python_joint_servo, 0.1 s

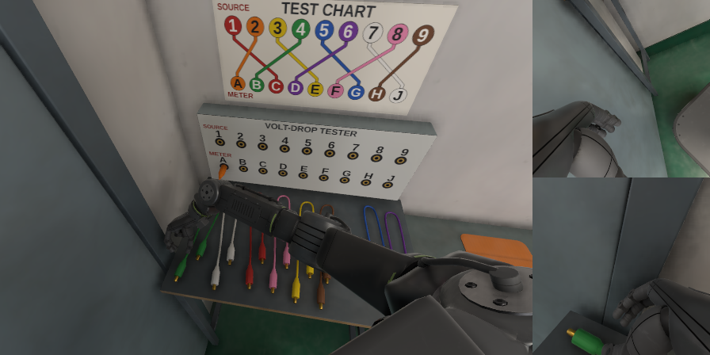R joints 42 7 -47 51 77 -60 -31, 527 34 927, -38 27 -88, 58 82 0, 29, tips 12 19 105, 20 60 105, 5 60 105, -9 34 55, -19 34 49. L joints -52 5 0 115 0 -46 0, 124 223 792, -34 6 -94, -94 4 34, 81, tips 13 10 103, 18 -89 104, 3 -90 105, -11 -90 102, -24 -88 86. Torso joints 903. Base. Head -26 47. Camera 124 -34 1573, 61 -30 -73, -43 -90 0
right.servo_j([0.737, 0.117, -0.819, 0.885, 1.340, -1.054, -0.539])
right.gripper.move(0.029)
right.move_thumb(0.012, 0.019, 0.105)
right.move_index(0.020, 0.060, 0.105)
right.move_middle(0.005, 0.060, 0.105)
right.move_ring(-0.009, 0.034, 0.055)
right.move_little(-0.019, 0.034, 0.049)
left.servo_j([-0.907, 0.084, -0.001, 2.001, 0.002, -0.797, 0.006])
left.gripper.move(0.081)
left.move_thumb(0.013, 0.010, 0.103)
left.move_index(0.018, -0.089, 0.104)
left.move_middle(0.003, -0.090, 0.105)
left.move_ring(-0.011, -0.090, 0.102)
left.move_little(-0.024, -0.088, 0.086)
torso.move(0.903)
base.move(0.000, 0.000, 0.000)
head.move(-0.449, 0.820)

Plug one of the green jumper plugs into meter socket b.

right.servo_j([0.675, 0.105, -0.830, 0.886, 1.299, -0.963, -0.528])
right.move_thumb(0.012, 0.018, 0.105)
right.move_middle(0.005, 0.061, 0.105)
right.move_ring(-0.009, 0.034, 0.056)
right.move_little(-0.018, 0.034, 0.048)
left.servo_j([-0.908, 0.084, -0.001, 2.001, 0.002, -0.796, 0.006])
